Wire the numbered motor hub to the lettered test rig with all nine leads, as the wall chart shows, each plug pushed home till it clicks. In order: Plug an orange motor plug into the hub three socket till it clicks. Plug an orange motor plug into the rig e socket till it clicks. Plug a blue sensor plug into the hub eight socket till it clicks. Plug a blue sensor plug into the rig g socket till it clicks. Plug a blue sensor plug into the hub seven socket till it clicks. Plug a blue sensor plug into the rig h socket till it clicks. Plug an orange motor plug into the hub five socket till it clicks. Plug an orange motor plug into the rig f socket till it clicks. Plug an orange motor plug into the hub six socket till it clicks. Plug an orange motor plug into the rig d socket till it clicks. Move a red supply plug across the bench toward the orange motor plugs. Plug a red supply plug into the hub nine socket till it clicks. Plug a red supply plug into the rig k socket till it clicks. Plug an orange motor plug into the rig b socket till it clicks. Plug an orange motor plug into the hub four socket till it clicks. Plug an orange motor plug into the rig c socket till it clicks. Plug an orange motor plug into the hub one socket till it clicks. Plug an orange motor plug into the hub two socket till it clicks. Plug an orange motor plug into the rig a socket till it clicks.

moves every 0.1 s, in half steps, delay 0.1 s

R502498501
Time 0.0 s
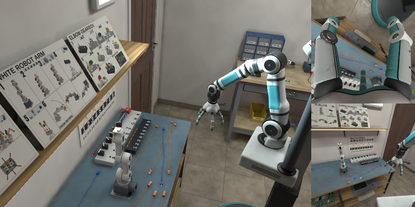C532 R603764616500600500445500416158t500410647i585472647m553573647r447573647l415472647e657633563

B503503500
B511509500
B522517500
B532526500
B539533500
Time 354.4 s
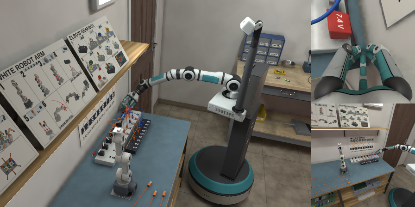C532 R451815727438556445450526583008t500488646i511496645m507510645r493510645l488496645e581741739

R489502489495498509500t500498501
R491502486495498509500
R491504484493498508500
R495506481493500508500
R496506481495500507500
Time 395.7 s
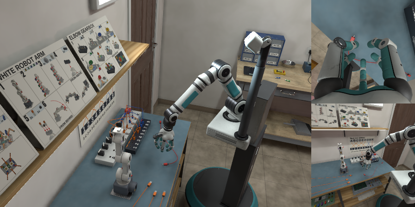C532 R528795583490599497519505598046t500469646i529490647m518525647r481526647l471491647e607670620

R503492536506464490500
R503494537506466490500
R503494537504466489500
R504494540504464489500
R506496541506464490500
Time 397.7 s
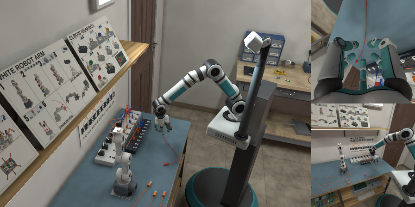C532 R531795630522594527409510541046t500469646i529490647m518525647r481526647l471491647e597675630

R504502545505466487500
R504502545505466487500
R504502545503466486500
R504504545503466486500
R502504544503466486500
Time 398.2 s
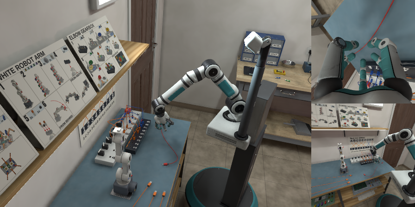C532 R531796644524589538403523507046t500469646i529490647m518525647r481526647l471491647e595676632

R502502544503466486500
R502502544505466487500
R502504544505466487500
R502504544504466484500
R502504544504466484500
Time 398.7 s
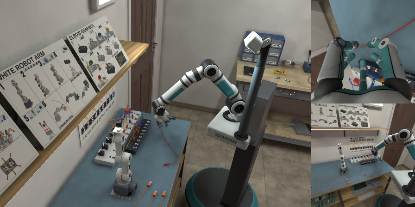C532 R531797655522585548408535480046t500469646i529490647m518525647r481526647l471491647e594677634

R503506542504466484500
R503506542504466484500
R501506541504466484500
R504506540504466484500
R504506540504468484500
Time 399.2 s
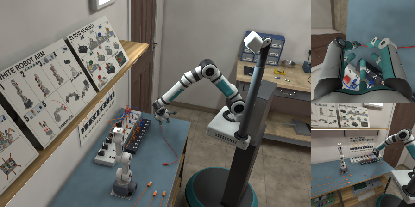C532 R531800667518580557426549454046t500469646i529490647m518525647r481526647l471491647e593678637

R502506539503468486500
R500508539504466484500
R501508537504466484500
R501508535502466484500
R501508535502468484500
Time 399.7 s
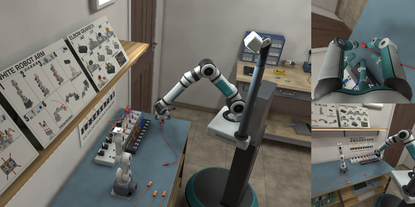C532 R531802678511576564455561435046t500469646i529490647m518525647r481526647l471491647e592678639

R501510535502468484500
R501512535502468484500
R502514533502468484500
R501516530502468484500
R503520527502470484500
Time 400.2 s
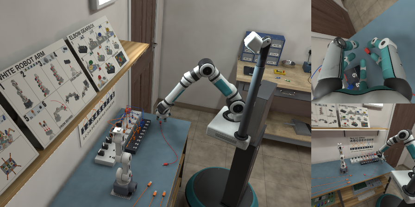C532 R530806686504574567484567427046t500469646i529490647m518525647r481526647l471491647e591679643

R504526523503474486500
R502528516502482490500
R501528509500490494500
R501516503
R502504501
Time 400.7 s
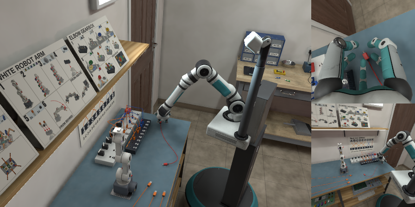C532 R530813690500573568500568427046t500469646i529490647m518525647r481526647l471491647e588683644

hold
hold
R492508503499498502500
R484518507499496502500
R487524506
R495522502t500501500i498501500m499498500r501498500l501500500
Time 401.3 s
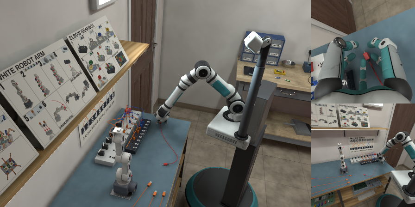C532 R528816691499573568501568427046t500469646i529490647m518525647r481526647l471491647e585686645

R501514498t500505500i495502500m497496500r503495500l505502500
R503508497t500508500i491503500m495493500r505493500l508503500
R503506497t500510500i489503500m494491500r507492500l510503500
R503504497t500511500i488504500m493491500r507491500l511504500
R503502497t500503500i498501499m499499499r502499499l502500499
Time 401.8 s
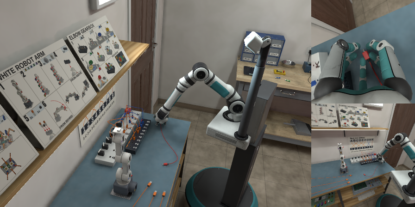C532 R527820690499573568501568427028t500478647i521493647m514517647r486518647l479493647e583688645

R503502497t500500498i497501496m496498496r504497496l503501497
R501500496t500499498i497501496m495498496r505498496l503501497
R501500496t500500498l503501497
R501502496
Ri499500500
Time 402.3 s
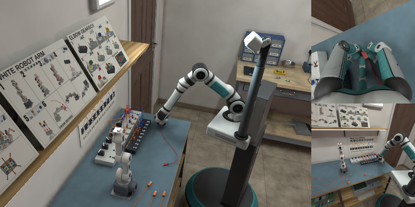C532 R527821689499573568501568427023t500481644i515495644m513514645r486514645l485495643e583688644

R501502496
hold
Rl499500501
R503498499
R503486499
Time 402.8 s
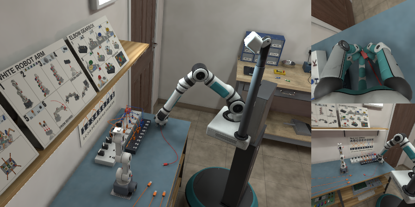C532 R527821689498573568501568427021t500481644i514495644m514512644r486512644l485495643e583689644

R502474501
R504460501
R504456501
R502460501
R502470501
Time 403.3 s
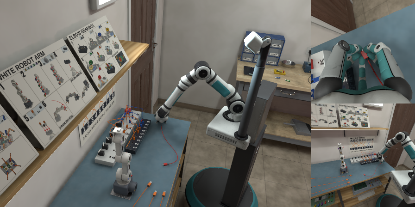C532 R527813688498573568501568427022t500481644i514495644m513513645r486513645l484495644e588683644

R502484501
hold
hold
hold
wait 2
R504494501497504501500
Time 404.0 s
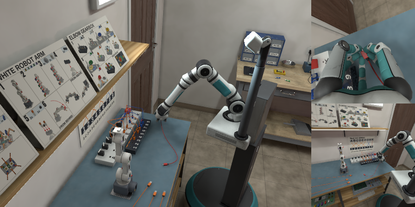C532 R527810689499573568501568427022t500481644i514495644m513513645r486513645l484495644e589682644

R506488502492508503500
R507484503487512506500
R508484501484514509500
R509484499479518509500
R511484498475522510500
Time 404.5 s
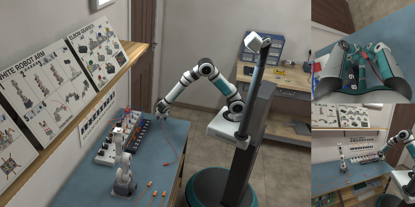C532 R528808688501580560490560420022t500481644i514495644m513513645r486513645l484495644e593678646

R508484497472522511500
R507486494472522511500
R504486491474522511500
R500488489473522513500
R497490490473522513500
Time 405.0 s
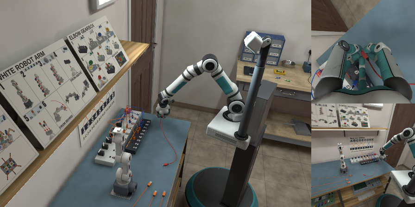C532 R530804686502592538468537413022t500481644i514495644m513513645r486513645l484495644e599673650

R495490490473520513500
R490488487473520515500
R487488489473522515500
R485490490475522516500
R482488491475520516500
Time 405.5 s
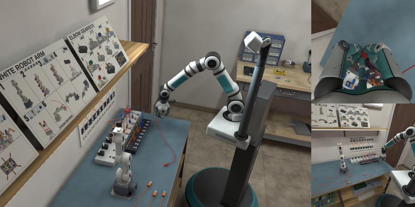C532 R526802682494599514447509416022t500481644i514495644m513513645r486513645l484495644e603671654

R477486493475520516500
R474486494476522518500
R472488495478522519500
R468486498478522519500
R465484501478522519500
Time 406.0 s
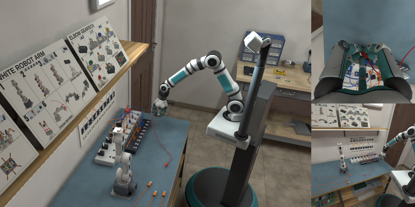C532 R518799680479598495432482429022t500481644i514495644m513513645r486513645l484495644e604671658

R462484504478522519500
R459486506478522519500
R458488507478524519500
R456496509479524520500
R456504509482520519500
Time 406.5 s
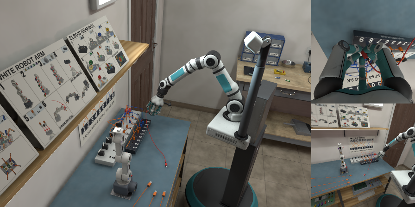C532 R504796681458589481424454455022t500481644i514495644m513513645r486513645l484495644e602674662

R463522507483516515500
R472536506487514510500
R485536505493508506500t500501500i499500499m495499498r505498498l502500499
R497528503
R504514501499502502500
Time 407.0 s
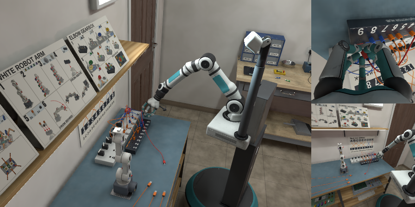C532 R497803682449583478424445467021t500481644i514495643m513513645r486513645l485495643e596680666

Rt500501500
hold
hold
Rr506498498
Ri500501500m495499498
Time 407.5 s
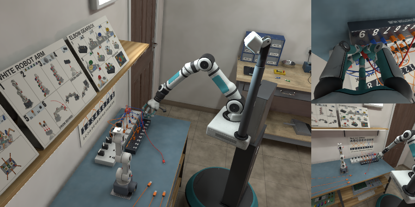C532 R497805682449583478424444467020t500482644i513495643m513513644r486513645l486495643e596680666

hold
hold
Rm495499499
hold
R502498501
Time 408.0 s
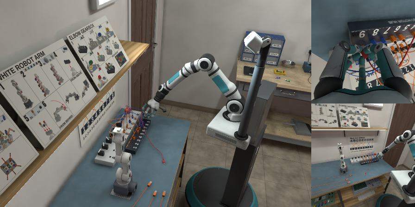C532 R497805682449583478424444467020t500482644i513496643m514512645r487512645l486495643e596680666

Ri499500500m494499498
Rl501501500
hold
hold
Rt500501500
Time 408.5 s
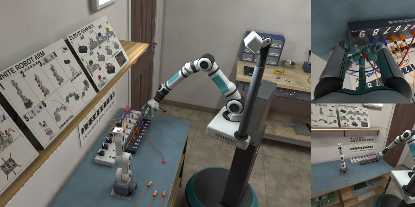C532 R497805682449583478424444467019t500483644i512496643m514512645r487512645l487496643e595680666

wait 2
Rm494499498
hold
R503502499
R505510498
R508516497500498500500
R508516495
R506514496
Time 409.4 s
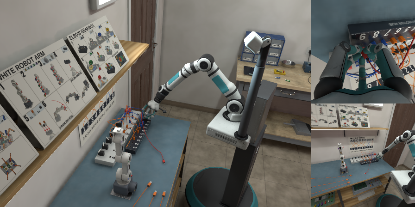C532 R498807681449583478424444467019t500483644i512496643m514512645r487512645l487496643e594682667

R499508497
R494504500
R493502502
R493502502
R496502500
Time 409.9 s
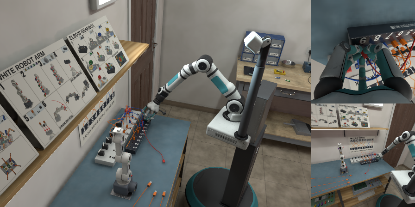C532 R496810681449583478424444467019t500483644i512496643m514512645r487512645l487496643e593683667

R496502500
R496502500m494498498
hold
R501500498
R503502499
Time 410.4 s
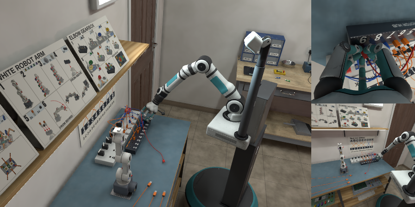C532 R495811681449583478424444467019t500483644i512496643m514512645r487512645l487496643e592684667

R503502499
R504502500
R506504500
hold
R506500502502500494500
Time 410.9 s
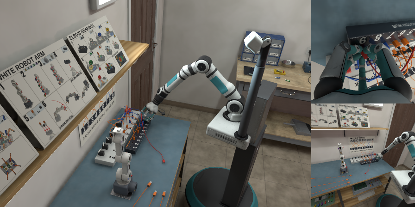C532 R496811681449583478424444467019t500484644i512496643m513512645r487512645l487496643e592684667

R506496502505500487500
R504496500507500481500l501500500
R504496500511500478500
R506496502511500478500r506498498
R505494504508500479500i499500500
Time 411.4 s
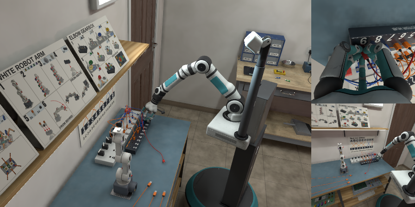C532 R497811681463592484416460463019t500484644i512496643m513512645r487513645l487496643e590684664

R504496501508500479500
R504498501509500482500
R504498501508500484500
R504498501505500487500
R504500501503500493500r506498498
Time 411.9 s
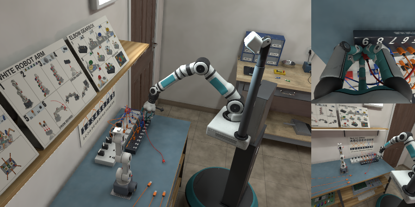C532 R497810682478597490411476461019t500484644i512496643m514512645r487512645l487496643e588687662

hold
hold
hold
hold
hold
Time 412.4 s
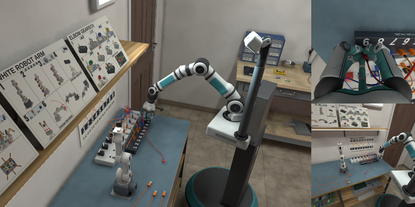C532 R498811682479597491411477461019t500484644i512496643m514511645r487512645l487496643e587687662

hold
Rm495498498
Rt500499501i502499501m496500499r504500499l498499501
Rt500496502i507498503m499504501r502503501l494498503
Rt500494503i509497504m500506502r500506502l492497504
Rt500495502i508498503m500506502r500506502l493498503
Ri505498502m499506502r500506501l495498502
Rm498505501
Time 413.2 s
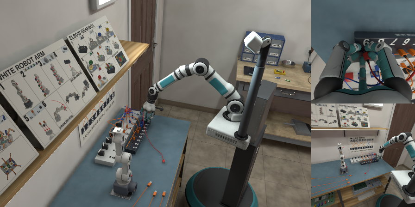C532 R498811682479597491411478461029t500478647i520493646m515517647r486517647l480493647e587687662

R504498501t500496500i504499500m500507500r499506500l496499500
R506498502t500499500i502500500m499505500r500503500l499500500
R506498502t500496500i504499500m501507500r498506500l496499500
Rt500495500i504499500m502507500r497505500l496499500
Rt500494500
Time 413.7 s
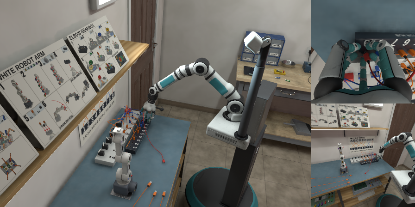C532 R498811682479597491411478461039t500475646i525492647m515524647r484524647l475492647e588687662

Rt500494500m502504500r499500500
Rr500498500
Rt500496501m502502500
R493492495m502501500
R484486492
R480484490t500500501m501501501
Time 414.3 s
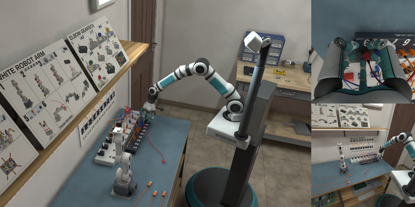C532 R497810681480598491411478461043t500469647i527492647m517523645r483524647l473491647e587687662

R480484490t500502500
R486486492t500503500
Rm502509503
Rt500504500i497501500m500504503r502497500l504501500
Rt500506500i495501500m498501502r503496500l505502500
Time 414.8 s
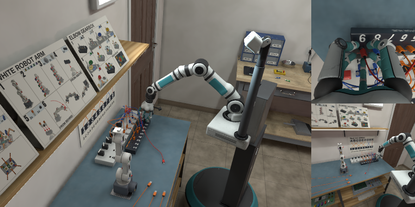C532 R494809680480598491411478460037t500472647i526492647m515518645r483523647l474492647e586688661

Rm498500502r503496500
Rt500506500i495501500m497499501r503495500l505502500
Rt500506500i495502500m497499501r503495500l505501500
Rt500506500i495502500m497499501r503495500l505501500
Rt500506500i495502500m497499501r503495500l506502500
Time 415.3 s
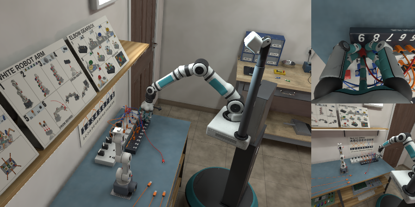C532 R494808680479597491411478461022t500481647i519494647m511512646r488517647l481494647e586688661

Rt500506500i495502500m499502501r502497500l506502500
Rt500506499i495502499m500503500r501500499l501501499
Rt500506500i495502500
Rt500506500i495502500r500500499l500500499
Rt500505500i495501500
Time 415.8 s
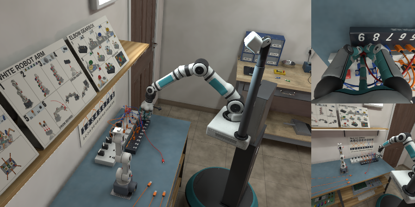C532 R494808680479597491411478461016t500489647i513496647m512512646r489516647l483495647e586688661

Rt500500499i494501500
Rt500507496i491502495m494496497r505492496l508502496
Rt500518489i477507483m486483487r514480486l522507486
Rt500527481i466510470m479474476r521471474l533511474
Rt500527479i464510466m479473472r522469470l535512470
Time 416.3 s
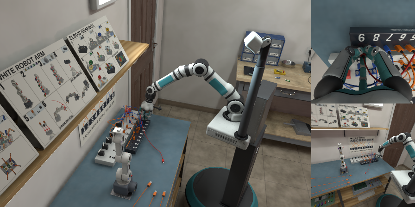C532 R494808680480597491411478461010t500493646i510499647m509510644r489514646l485495646e586688661

R502498501i465509468m481474474
Rr523471471l533512472
hold
hold
hold
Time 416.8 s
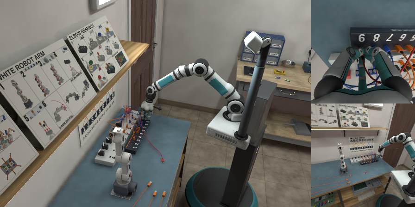C532 R494808680480598491411478461008t500494645i509501646m505511644r486512646l487493645e586688661

hold
hold
hold
R500500500
hold
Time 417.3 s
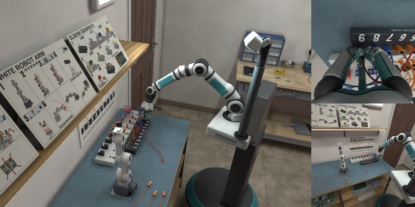C532 R494808680480598491411478461008t500494645i509501645m505511644r486511646l487493645e586688661

hold
R502500501
R502504501
R502506501
R504510501
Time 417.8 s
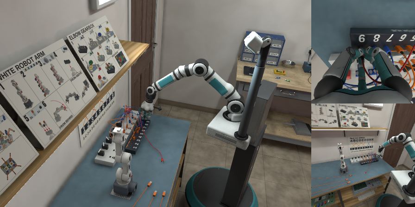C532 R494809680480597491411478461008t500494645i508502645m503512643r485511645l487492645e586688661

R504512501
R506514500
R506516500
R504518501
R504518501
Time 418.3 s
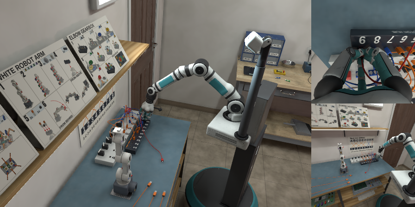C532 R495810680479597491411477461008t500495644i508503644m502512643r484509645l488491645e586688661

R504518501
hold
hold
hold
hold
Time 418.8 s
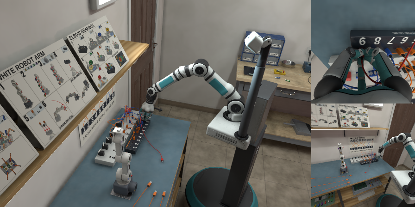C532 R495811680479597491411477461008t500495644i507503644m501512643r484509645l488491645e586688662

R503516503
hold
R504512501t500522483i470506473m487475478r524475475l529515475
R502504501t500508492i484502486m494485489r516485487l517510487
R501498498500500500500t500489500i506495499m505501500r504501498l498503498
Rt500481502i517491502m511510504r498509502l488500502
Rt500479503i516491503m513512505r497511503l487499503
